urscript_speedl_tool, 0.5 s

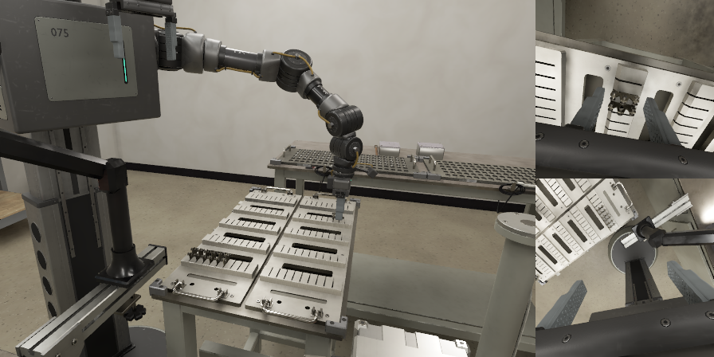R -246 -22 743, 0 100 0, -61 0 -79, 110. L 233 427 992, 0 100 0, -29 0 -96, 54. Base. Camera 479, 1 31 95, 100 -2 0

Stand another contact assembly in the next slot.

speedl(in_tool([0.000, 0.000, 0.000, 0.00, 0.00, 0.00]), a=5) # right
rq_move(0) # right
speedl(in_tool([0.000, -0.001, 0.014, 0.00, 0.00, 0.00]), a=5) # left
rq_move(130) # left
set_base([0.000, 0.000, 0.000])
